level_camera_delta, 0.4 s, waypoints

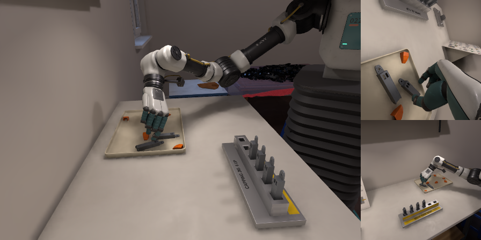R -101 318 560, -37 91 -18, 44 0 -90, 16, tips 15 25 124, 15 69 126, 7 43 74, -10 40 66, -22 39 60. Base. Camera 366, -2 44 90, 100 4 0

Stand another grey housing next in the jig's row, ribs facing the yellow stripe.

R502529499500499499501t500500499i499500500m500500500r500500500l500500500 B500500500
